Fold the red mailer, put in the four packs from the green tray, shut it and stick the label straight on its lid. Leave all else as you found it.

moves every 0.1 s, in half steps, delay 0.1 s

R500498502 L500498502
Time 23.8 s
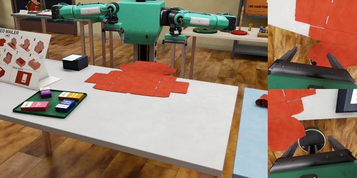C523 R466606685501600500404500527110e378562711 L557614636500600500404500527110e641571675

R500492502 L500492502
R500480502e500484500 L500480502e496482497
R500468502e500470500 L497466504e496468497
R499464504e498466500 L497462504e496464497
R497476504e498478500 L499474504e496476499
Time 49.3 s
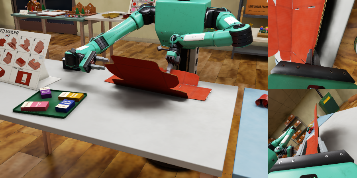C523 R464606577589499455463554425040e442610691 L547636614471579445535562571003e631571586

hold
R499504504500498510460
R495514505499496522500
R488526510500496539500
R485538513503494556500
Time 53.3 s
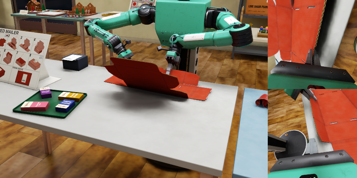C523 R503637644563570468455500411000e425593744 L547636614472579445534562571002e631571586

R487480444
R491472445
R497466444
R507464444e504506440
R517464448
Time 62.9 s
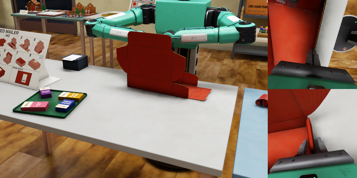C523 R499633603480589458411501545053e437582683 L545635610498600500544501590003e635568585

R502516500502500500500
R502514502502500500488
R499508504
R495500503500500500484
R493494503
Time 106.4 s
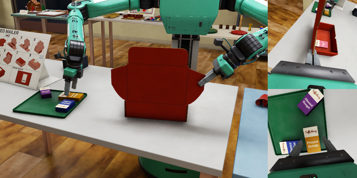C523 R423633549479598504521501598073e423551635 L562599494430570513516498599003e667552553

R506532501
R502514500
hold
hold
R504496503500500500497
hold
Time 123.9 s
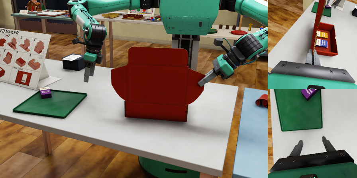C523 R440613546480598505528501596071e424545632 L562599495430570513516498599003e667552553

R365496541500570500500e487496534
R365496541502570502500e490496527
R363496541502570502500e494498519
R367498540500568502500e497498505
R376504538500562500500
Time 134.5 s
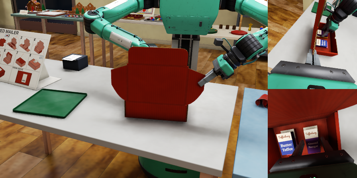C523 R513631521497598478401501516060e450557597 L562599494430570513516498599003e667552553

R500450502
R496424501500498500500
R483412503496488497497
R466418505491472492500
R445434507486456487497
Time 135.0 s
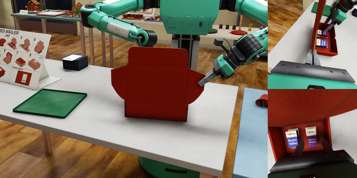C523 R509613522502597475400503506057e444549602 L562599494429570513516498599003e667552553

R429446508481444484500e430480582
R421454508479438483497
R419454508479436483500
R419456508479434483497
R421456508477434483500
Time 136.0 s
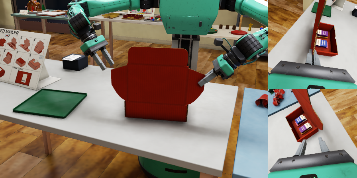C523 R472591523558577475450510414045e425548630 L562599495429570513516498599003e667552553

R501490435484454489500e557510402
R512494433488462491500
R515498446491472494500
R511496468492484498500
R507498487496494499500
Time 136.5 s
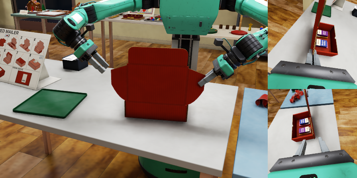C523 R471589508571569489483502401045e438551609 L562599494430570513516498599003e667552553

hold
R502498502
hold
R508504502 L502500502500500500490
R518512500500502502500
R531524498500504502487
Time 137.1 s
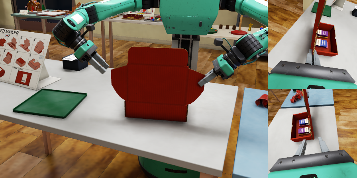C523 R472590507572569489484501401045e440552607 L562599494430570513516498599002e668552553

R537532497
R535532497500502500481
R529524498
R518514500500500500475
hold
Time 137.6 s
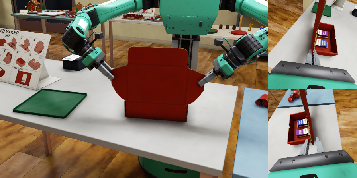C523 R480597506571569488482501402025e441555606 L562599494430570513516498599002e668552553

hold
R504500501
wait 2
R504500503500502500500 L502498502500498500500
R505500505500506500500 L503498505500494500500
R505500507500516500500 L503498507500484500500
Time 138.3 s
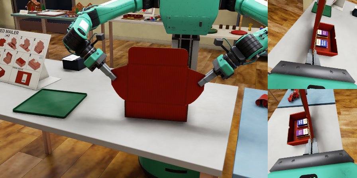C523 R481598506571569488482501402002e441556606 L562599495429570513516498599002e668552553

R508500512500524500500 L504498511500474500500
R509500514500536500500e464494548 L503500515500464498500
R512500519500546502500e457492559 L502500519500454498500e537464510
R514500519500550502500e461492559 L500498520500450498500e528440504
R516502520500548500500e469488549 L498500518500450498500e513426497
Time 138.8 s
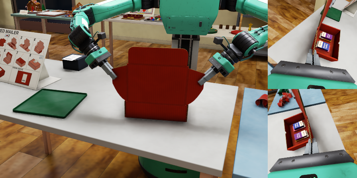C523 R482598509564570467453501412002e431554621 L562599498429570490484498599002e678544555

R517502518502546500500 L497500516500452498500e501436496
R519502516502546500500 L496500518500452498500e491468494
R520502514502546502500 L494500517502452498500e494518499
R521502515502548502500e491484512 L492500517502450498500e486558497
R524502513502550500500e499504504 L489500512502448498500e473558494
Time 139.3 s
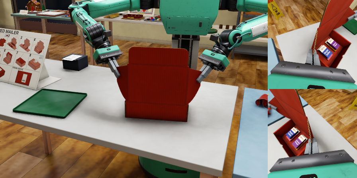C523 R485598513544570443420501439002e425548629 L561599503441570461444499583002e679541555

R526504514502552500500e506538499 L487500514500444498500e457550489
R527504510502556500500e518548483 L483500511500440500500e440536484
R529504506502560500500 L481500510502436500500e423526478
R530504502502560500500 L480500508502436500500
R529502500502558500500 L481500504500438500500
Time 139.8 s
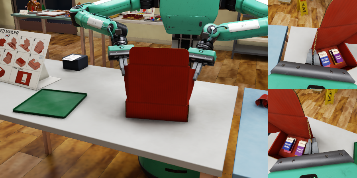C523 R491598515514570430402501481002e428556628 L557599506466571438412499548002e668549552

R524504501498550500500 L485500505498448500500
R520506504494540501500 L488502508493458503500
R516510511483528503500 L495508513485470503500e453520499
R512516519473518503500 L502512521474480505500e471522502
R509522526467510503500 L505518527466490505500e485528505
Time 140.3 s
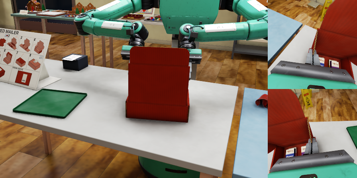C523 R497599517482564425403501524002e436566619 L553600508495564423400498505002e648556550

R504526529462504504500 L506520532462494506500e488534508
R502528529460502506500 L506524530460498506500e490534508
R503530527460502506500 L506526528458500506500e486536509
R501532525460502506500 L505526526460500506500e483540511
R501530523464502507500 L506526522464498507500e479538512
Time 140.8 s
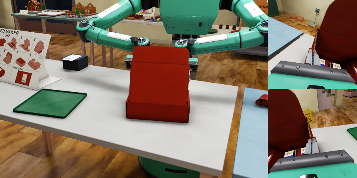C523 R498605523478536409403505525002e436576627 L554606515494536407400494504002e646563551

R500524518471502504500 L505520517470498506500
R501518513481502502500 L503512513481500504500
R500510508489502502500 L502506509489500502500
hold
R500500502500502500500
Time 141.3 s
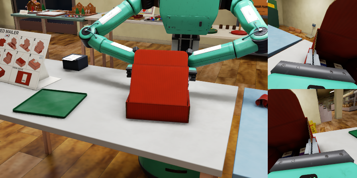C523 R498611526477513404403508524002e438584633 L555611518494514401400492505002e642569554

R500500502
L502496502500500500523
hold
L502498500
hold
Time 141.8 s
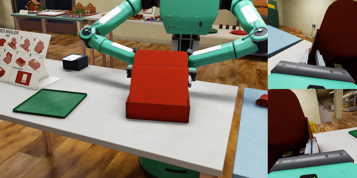C523 R499611526477513404403508524002e438584633 L555611518494514401400492505025e642569554

hold
R498500502502500500500 L504496521
R498500502502498502500 L504492550e496506501
R495500503501494504500e490486500 L504478568506508493500e505490495
R493500503502490509500 L506460571514520480500e523462486
R491500502502488511500 L506444560523534470500e543428480
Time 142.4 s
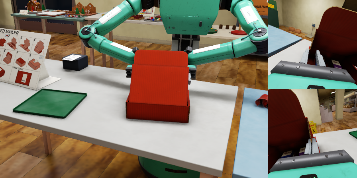C523 R498611527480512403402505520002e436582634 L555608529490517402401495509025e644567553

R491500502502488511500 L504436548528542461500e553404478
R493500503502492509500 L501430537531546457500e557388481
R495500503503494505500 L494428529534548456500e554376487
R498500502502498502500 L483424521534548456500e542368492
L473420513534548454500
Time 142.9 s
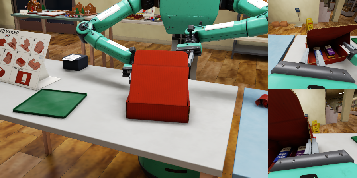C523 R496611527489512401401498511002e433578636 L555591539466549420415522549025e657538548

L464420507534548454500
R498500502502500500500 L461420502536548456506
L453430492535548458500
L443444480533548458519
L428464463534548456500
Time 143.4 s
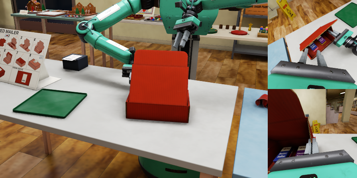C523 R496611527489512401401497511002e432578636 L544572539466583455456528586041e652510550

L417482448534548456512
L415496446533546460500
L423500449528542463500
R500500502 L434504454523536468504
L448518465517528475500
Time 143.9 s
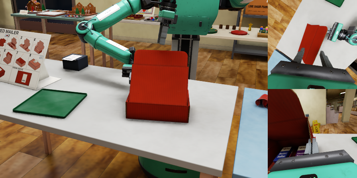C523 R496611527489512401401497511002e432578636 L525568527487598489499511599056e624511551

L466532475512518482500
L488536487506510491500
L501530496
L506518499498500500500
hold
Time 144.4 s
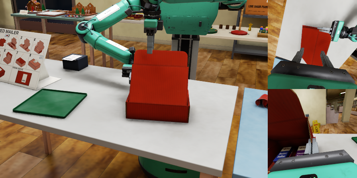C523 R496611527489512401401497510002e433578636 L516575521499600501515499599060e604519554

hold
hold
L504500511
L506504522500500500504
L508514530e511500496
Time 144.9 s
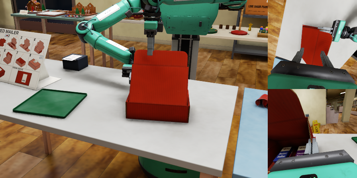C523 R496611527489512401401497511002e433578636 L516576522499600500515500599060e605519554

L508528532500500500504
L506540528
L506550522500500500504
L504556511
L504558501
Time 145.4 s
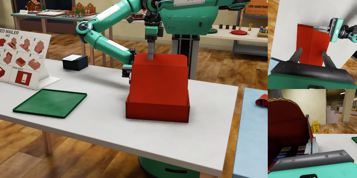C523 R496611527489512401401497511002e433578636 L518584529499600501515500599072e608521553

L502554490
L501550484498500500494e489528502
L500540480e489522504
L501532478498500502482e487516503
L502524482e489518502
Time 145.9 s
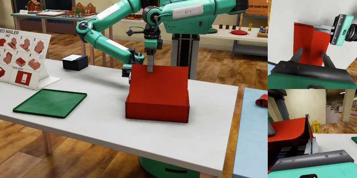C523 R496611527489513401401497511002e433578636 L517597527500600502515498599059e606529553

L501516486
L502508492
R502500502500500500514
R502498502
hold
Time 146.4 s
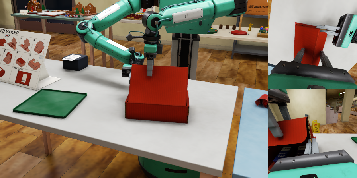C523 R496611527488513401401497511012e433577636 L517599525499600501515499599056e605530553

hold
R504498503
R503496515
R504492529
R507486546
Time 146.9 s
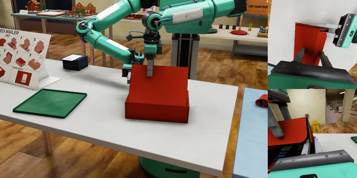C523 R496611528489513401401497511016e433577637 L517599525499600501515499599056e605530553

R506484558502500500500
R493488554511498498500
R476494536522496494500 L504502499498500500500
R449500508539494490500
R431508488554492485484
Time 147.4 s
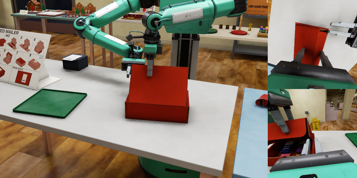C523 R494608540490521403400498510016e427572645 L517599525499600501515499599055e605530553

R434510472555488481500
R448510463550486478500
R464510458542486476500
R483508452533484476500e499452457
R496510448528484475500e505458444
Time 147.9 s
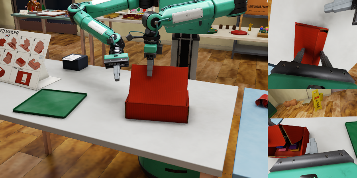C523 R479611532507560420401513501000e421553647 L517600525499600501515499599056e605530553

R501510445524484474500e511458439
R503510445521484476500e517468436
R507508444519484477500e523498439
R512508443517484477500e528532443
R516510444517484475500e534556446
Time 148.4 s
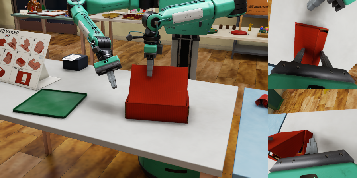C523 R479613517533570437407535491000e424545632 L517600525499600501515499599056e606531553

R522514431521482470500e551576431
R532518417522478464500
R550520427519478467500
R564522448513484478500
R573520472506494489500
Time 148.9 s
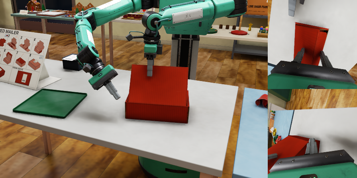C523 R485618498562566458423562485000e438562612 L517600524499600501515499599056e606531553

R576520489
R562514498500500500500
R543510499e518504483
R522506501
R510500500
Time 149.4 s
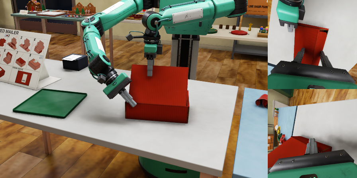C523 R501623494566564462427566484000e447566604 L517599525499600501515499599056e606531553

hold
hold
hold
R501500506 L504506501494500501496
R500502512500502500500 L505510505489500502500
R499504514 L505518513479500502500e513492497
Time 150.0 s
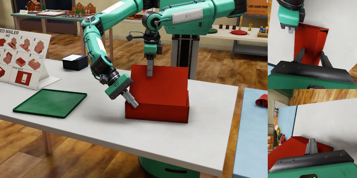C523 R502623494566564462427566484000e447566604 L517600525499600500515500599053e606531553

R500504512 L507528518473500505500e511484496
R500502508 L506534522466500505500e509484498
L506538522464500505500
L507540518462500504500
L507542516462500506500
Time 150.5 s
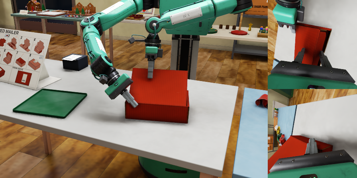C523 R502624496566564461427566485000e445567606 L518606529495597475514526596052e609526552

L506540511464500505500
L504536509469500504500
L503526507477500503500
L502516502
L500506502515502497500e500504500
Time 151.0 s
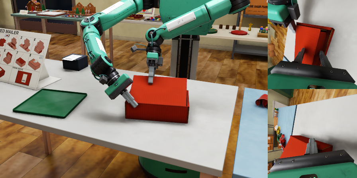C523 R502624496566564461427566485000e445567606 L518616532491585448512553584052e606527553

L500500502540502492503
L499496504551502492500
R499498504 L500500508548502494511
R487488501 L501506515542500494500
R471474500 L502510521533500497510
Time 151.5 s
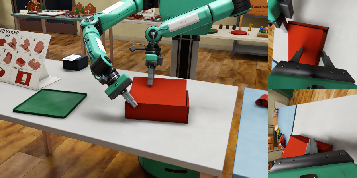C523 R502624496566564461427566485000e445567606 L518617534496597475515526595067e608531552

R444452503497500504500 L503520523523500497500
R426438511494498507510 L504526521515500497500
R423434535488492520509e453454541 L505528517511500498500
R434440564479486534517e435438566 L504526511
R443444588470482547500e429436587 L503522507504500501500
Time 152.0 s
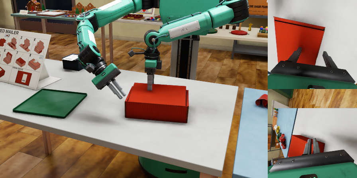C523 R485611501561568459421557478008e434556617 L518622537499600494516507599078e608538552

R448448602466480554516 L503516505
R451448606466478556500 L503508505
R451450606466478556509
R450452604466478556500 L504496503
R453452600466480554504 L504484503
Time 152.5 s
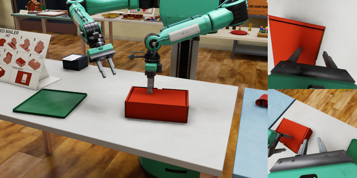C523 R472600525535577447411510455036e421544640 L519624538498600494516506599078e608540552

R462460584473484543500 L502460502e496478499
R473470562481488531500 L502440502e500466498
R487484532490492516500 L502434502e503466496
L504442501e502474498
L502458500e500482500
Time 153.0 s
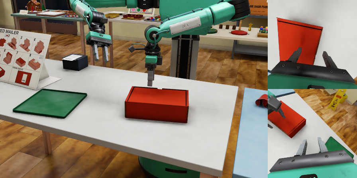C523 R463591544517573434422469446040e416538664 L519613538498600495516505599077e609532551

L502474500e496488501
L502486502
hold
hold
hold
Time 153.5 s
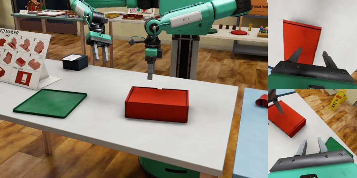C523 R463591543517573434422469446040e416538664 L519608538498600495516505599077e610530551

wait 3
R504498503
hold
R504498501
hold
hold
R497500516502508500500 L510496490500502500460
R487502532504520499505 L520494473502502500460
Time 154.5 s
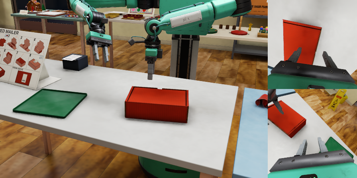C523 R463591543517573434421469446040e416539664 L519608538498600495516505599077e610530551

R476504558507538497500 L535490448502500500460
R465508579509552496503 L546486428502500498460
R458510593511562496500 L555482411504500499470e528506494
R453510597513566495504 L558482406e524502495
R453512599515566495500 L561484402504502501500e515504495
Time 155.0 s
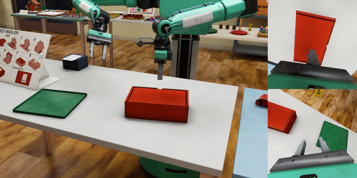C523 R453594564489579440404476487052e416535678 L530605518499600498516502599000e617530549

R453516600515568495503 L560486406502502498500
R453512600513568495500 L548486424502500498500
R453514600513568495504 L535492450
R453512600515566495500 L517492475
R452512602516568493504
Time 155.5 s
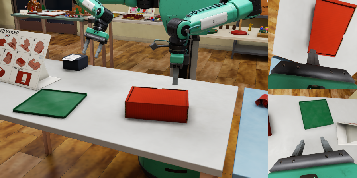C523 R441598590464586465411480542059e418532690 L540602500499600501517499599000e619532549

R453512600516568493500e505496534
R453512600515568495503e507500534
R455512601515566495500
R455512601515566495504
R455514601513568495500
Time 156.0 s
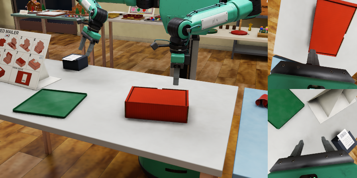C523 R428602616458591501449476583070e421529701 L540602500499600500517500599000e619532549

R453512600513568495504
R453512600514566493500
R455512599514566493503
R455512599515566495500
R453512597515566495503e514496531
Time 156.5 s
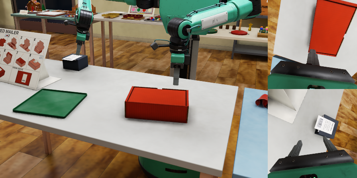C523 R415606642475591534503466594077e426525711 L540602500499600500517500599000e619532549

R454516586511558496500
R455522570509546498500
R456534544507530497500
R457542520504514499500
R464538505502504500500
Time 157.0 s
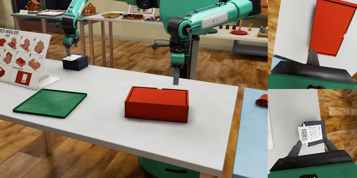C523 R403614657493588546535458584080e427525713 L541602500499600500517500599000e619532549

R476528499
R490514500
R498502502
hold
hold
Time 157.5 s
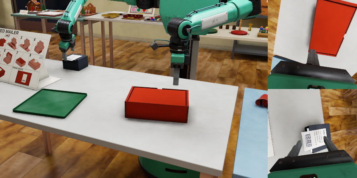C523 R399618657493588547535458584080e426526711 L541602500499600500517500599000e619532549

hold
hold
R506510509500502500500
R509524516
R510528519500502500500
R509522514
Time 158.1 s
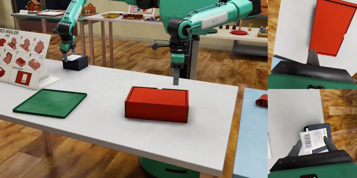C523 R400621659494588547536458583080e426526711 L540602500499600500517500599000e619532549

R506502509
R503482505
R503474505e505502513
R503474505500500500486
R502480500
